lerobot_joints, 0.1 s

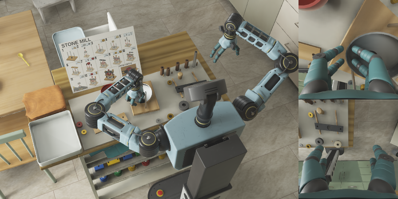R joints 150 65 -124 106 -62 105 -53, 402 -321 302, 0 0 -100, 0 -100 0, 112, tips 19 -66 131, 19 66 131, -19 66 131, -19 -66 131. L joints 92 43 -100 105 -93 79 -6, 466 151 55, 4 -1 -100, 38 -93 2, 18, tips 19 16 130, 19 -18 131, -19 -18 131, -19 17 130. Torso joints 715. Base. Camera -529 487 1649, 51 -21 -83, -38 -92 1
{"right_j1.pos": 149.7, "right_j2.pos": 65.1, "right_j3.pos": -124.3, "right_j4.pos": 105.7, "right_j5.pos": -62.5, "right_j6.pos": 104.6, "right_j7.pos": -53.0, "right_grip.pos": 100, "right_thumb_x.pos": 18.6, "right_thumb_y.pos": -65.9, "right_thumb_z.pos": 131.2, "right_index_x.pos": 18.6, "right_index_y.pos": 65.7, "right_index_z.pos": 131.2, "right_middle_x.pos": -18.6, "right_middle_y.pos": 65.7, "right_middle_z.pos": 131.2, "right_ring_x.pos": -18.6, "right_ring_y.pos": -65.7, "right_ring_z.pos": 131.2, "left_j1.pos": 91.7, "left_j2.pos": 43.1, "left_j3.pos": -100.5, "left_j4.pos": 104.6, "left_j5.pos": -92.8, "left_j6.pos": 79.3, "left_j7.pos": -5.9, "left_grip.pos": 16, "left_thumb_x.pos": 18.8, "left_thumb_y.pos": 15.9, "left_thumb_z.pos": 130.3, "left_index_x.pos": 18.6, "left_index_y.pos": -18.0, "left_index_z.pos": 131.0, "left_middle_x.pos": -18.6, "left_middle_y.pos": -17.7, "left_middle_z.pos": 131.0, "left_ring_x.pos": -18.6, "left_ring_y.pos": 17.3, "left_ring_z.pos": 129.8, "t1.pos": 715.4, "forward.pos": 0.0, "left.pos": 0.0, "turn_left.pos": 0.0}

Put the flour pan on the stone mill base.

{"right_j1.pos": 149.6, "right_j2.pos": 65.0, "right_j3.pos": -124.3, "right_j4.pos": 105.5, "right_j5.pos": -62.5, "right_j6.pos": 104.6, "right_j7.pos": -53.1, "right_grip.pos": 100, "right_thumb_x.pos": 18.6, "right_thumb_y.pos": -65.8, "right_thumb_z.pos": 131.2, "right_index_x.pos": 18.6, "right_index_y.pos": 65.7, "right_index_z.pos": 131.2, "right_middle_x.pos": -18.6, "right_middle_y.pos": 65.7, "right_middle_z.pos": 131.2, "right_ring_x.pos": -18.6, "right_ring_y.pos": -65.7, "right_ring_z.pos": 131.2, "left_j1.pos": 91.6, "left_j2.pos": 42.7, "left_j3.pos": -100.5, "left_j4.pos": 104.2, "left_j5.pos": -92.8, "left_j6.pos": 79.2, "left_j7.pos": -6.0, "left_grip.pos": 21, "left_thumb_x.pos": 18.7, "left_thumb_y.pos": 21.7, "left_thumb_z.pos": 132.1, "left_index_x.pos": 18.6, "left_index_y.pos": -17.9, "left_index_z.pos": 131.1, "left_middle_x.pos": -18.6, "left_middle_y.pos": -17.5, "left_middle_z.pos": 131.1, "left_ring_x.pos": -18.6, "left_ring_y.pos": 25.6, "left_ring_z.pos": 132.9, "t1.pos": 715.1, "forward.pos": 0.0, "left.pos": 0.1, "turn_left.pos": 0.0}
